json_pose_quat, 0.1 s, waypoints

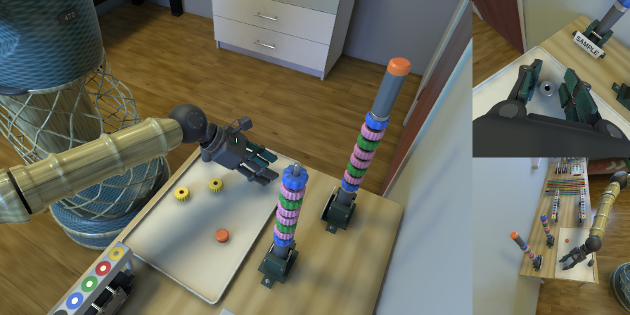R 802 -38 41, 68 36 -64, 47 -88 0, 43. Camera 995 -513 663, -33 57 -75, 87 49 -2
{"arm": {"position": [0.802, -0.038, 0.041], "rotation": [0.101, -0.880, -0.218, -0.409], "gripper": 0.043}}

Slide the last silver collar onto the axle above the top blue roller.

{"arm": {"position": [0.803, -0.038, 0.035], "rotation": [0.101, -0.879, -0.218, -0.411]}}
